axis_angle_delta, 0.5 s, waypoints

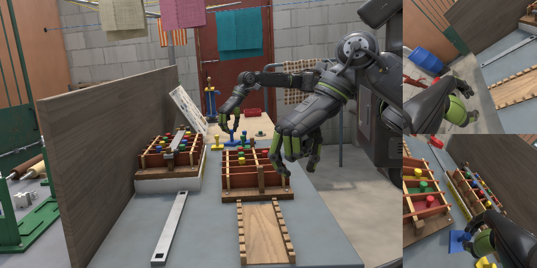R 553 -255 120, 0 0 -100, 75 66 0, 15, tips 15 31 124, 24 62 125, 6 61 126, -10 40 59, -21 40 54. L 298 446 214, 0 -1 -100, -93 -36 1, 33, tips 15 -23 125, 23 -71 126, 7 -71 125, -10 -40 66, -22 -39 59. Base. Camera 304 1047 436, 27 -93 -24, -96 -26 -9

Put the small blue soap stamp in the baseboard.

right position: -5.4 8.4 7.2; rotation: -0.02 0.09 -1.00 19.8; gripper: 0.1; thumb: 0.0 1.1 -0.3; index: -0.1 -0.5 -0.1; middle: 0.0 -0.6 -0.3; ring: 0.0 0.2 -0.3; little: 0.0 0.1 -0.2
left position: 0.0 0.1 -0.1; rotation: 0.19 -0.72 0.66 0.1; gripper: 3.5; thumb: 0.0 0.0 0.0; index: 0.0 0.0 0.0; middle: -0.1 0.0 0.0; ring: 0.0 0.0 0.0; little: 0.1 -0.1 -0.1
base: 0.0 0.0 0.0
